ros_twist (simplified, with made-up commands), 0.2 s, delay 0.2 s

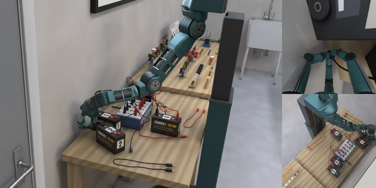R 543 274 51, 36 -2 -93, -65 71 -27, 6, tips 0 -6 149, 13 7 153, -12 7 152. Base. Camera -135 1632 888, 25 -89 -39, -95 -29 6

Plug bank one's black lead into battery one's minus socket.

twist: {linear: {x: -0.026, y: 0.017, z: 0.119}, angular: {x: -0.19, y: -0.28, z: 0.00}}
gripper: {position: 0.000}
thumb: {thumb_x: 0.000, thumb_y: -0.010, thumb_z: 0.009}
index: {index_x: -0.005, index_y: 0.000, index_z: 0.005}
middle: {middle_x: 0.000, middle_y: 0.005, middle_z: 0.000}
cmd_vel: {linear: {x: 0.000, y: 0.000}, angular: {z: 0.00}}
